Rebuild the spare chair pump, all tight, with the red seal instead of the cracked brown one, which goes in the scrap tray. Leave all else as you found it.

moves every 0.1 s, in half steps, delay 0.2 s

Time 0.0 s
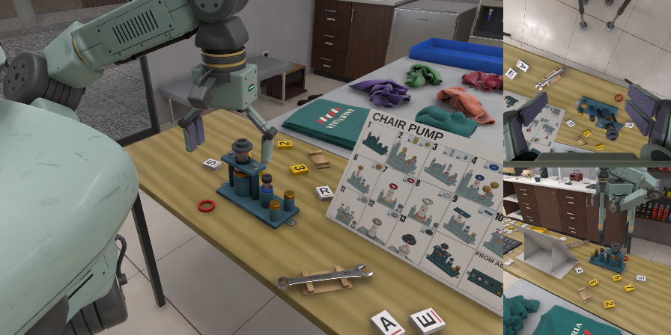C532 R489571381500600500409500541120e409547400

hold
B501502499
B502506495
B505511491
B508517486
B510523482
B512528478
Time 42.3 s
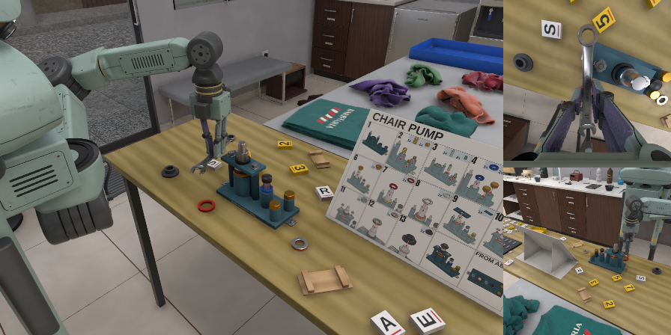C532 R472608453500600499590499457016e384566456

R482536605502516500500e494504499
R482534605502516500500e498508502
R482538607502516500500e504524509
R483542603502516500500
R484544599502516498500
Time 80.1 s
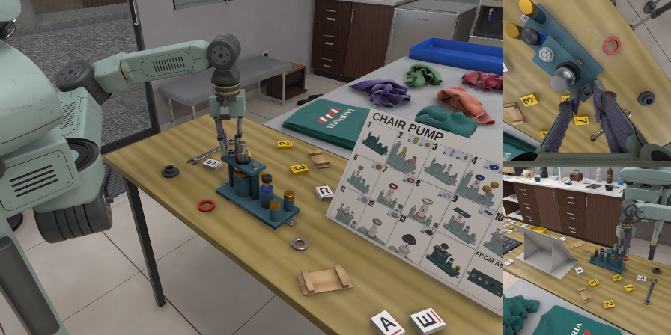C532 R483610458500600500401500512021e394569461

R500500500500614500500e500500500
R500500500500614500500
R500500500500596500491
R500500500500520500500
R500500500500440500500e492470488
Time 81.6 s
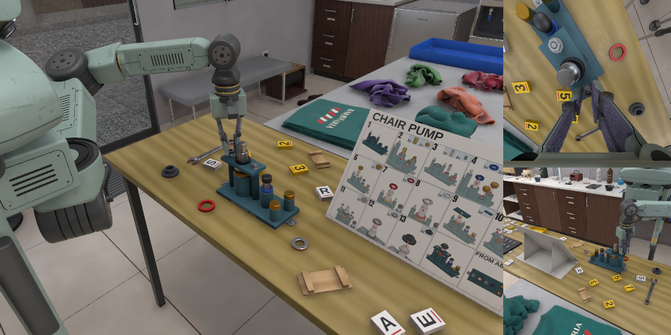C532 R483610458500600500405500469015e393561458

R500496500500432500500e503512507
R500496498
R500496498498496500500
hold
hold
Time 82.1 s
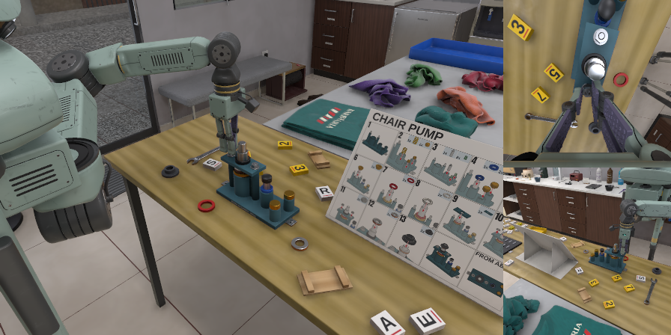C532 R483609458500600500448500415015e393562458

hold
hold
hold
R500502500
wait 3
R500488500
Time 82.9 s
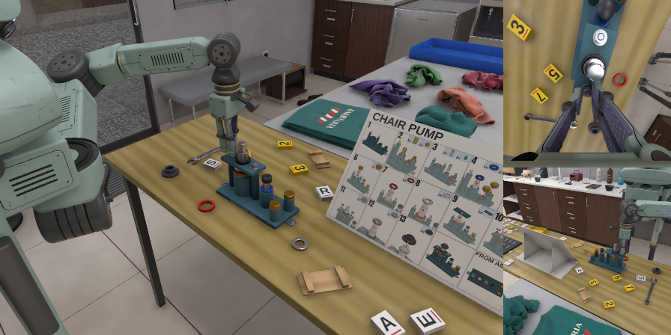C532 R483609457500600500448500415015e393562458

R500478500
R498470500
R496470501
R486482499500504500500
R472502497500506500500
R456524494500510500500
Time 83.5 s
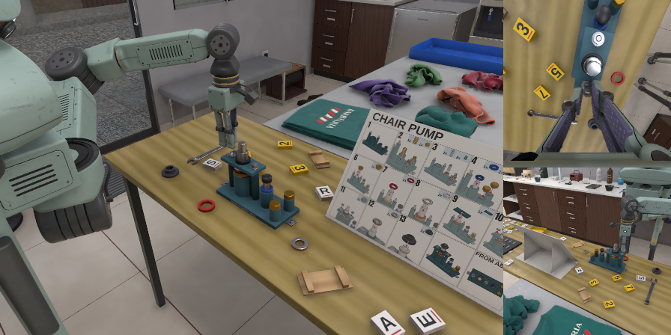C532 R482605457500600500448500415015e393560457

R444544494500512500500
R434562492500514502500
R432570491500516502500
R438578492500518500500
R447580492500516500500
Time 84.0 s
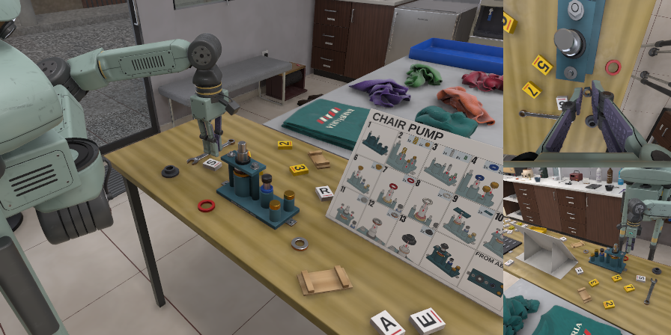C532 R470612456500600500440500420015e381566455

R460578495500514500500
R478568496500512500500
R490560498500508502500
R496550499
R500534500
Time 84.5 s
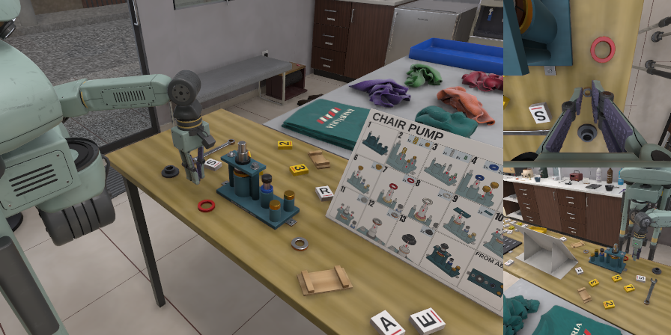C532 R458632454501600500429500429015e368580452

R500520500500500498510
hold
R500502500500500500500
hold
hold
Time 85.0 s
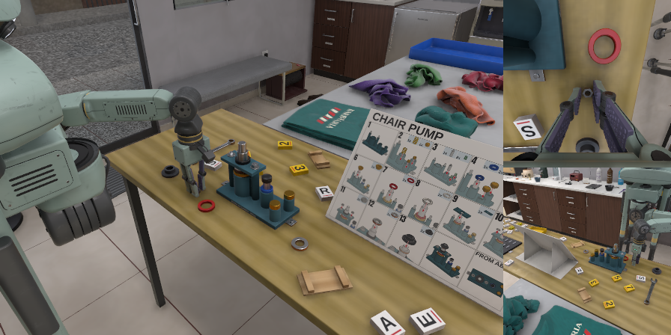C532 R458640454500600500428500430023e367584452

hold
R500488502
R500476500
R500464498
R501460494
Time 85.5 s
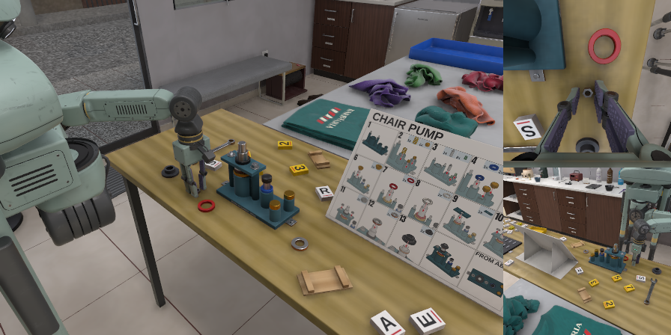C532 R458639454500600500428500430025e367584452

R508458479500498500500
R518456461500496500500
R532452439
R544452429500496500496
R558450429500496500500
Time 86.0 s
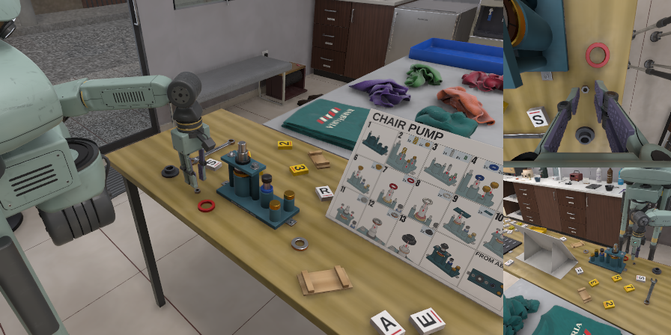C532 R459629450500600500429500429025e369577452

R570450440498496500500
R582452465498496500500
R590452486498494500500
R592458511
R588462529500496500500
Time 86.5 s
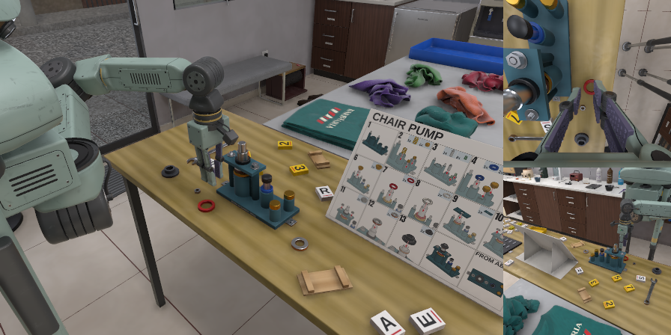C532 R475615434500600501432500427021e389564458

R573476536500496500500
R555488535
R534506527500498498500
R517518515
R507522505
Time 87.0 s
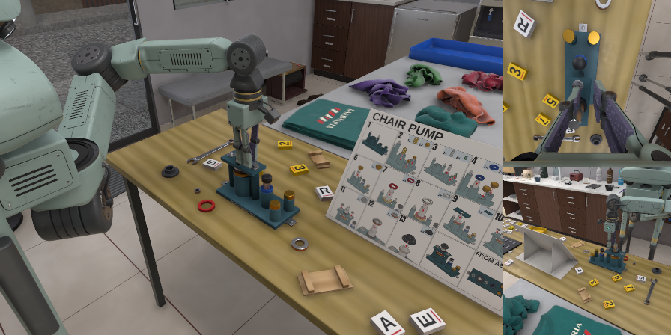C532 R495607439499600499435499424021e409558460

R502518502
R500512502
hold
hold
R498500498500500500491
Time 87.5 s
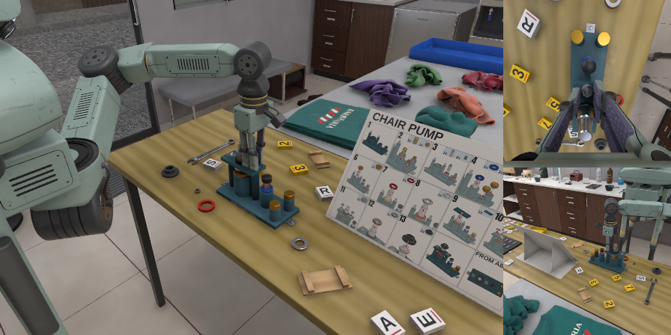C532 R498611442500600500435500424021e411560461

hold
R500500500
hold
hold
hold
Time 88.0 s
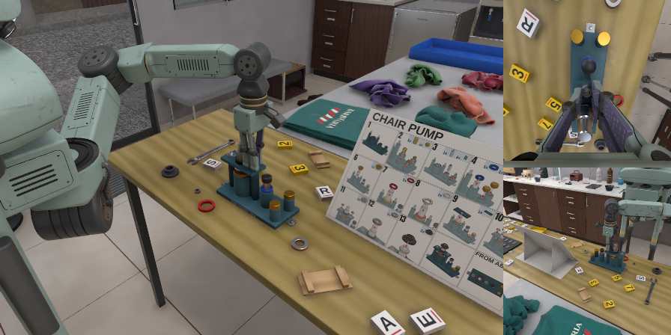C532 R498612442500600500435500424015e410560461

R500500500500456500500e501510504
R500500500500412500500e500502500
R500500500500394500500e500502500
R500500500500392500500e498496498
R500500500500392500500e500500500
R500500502500390500500e506508503
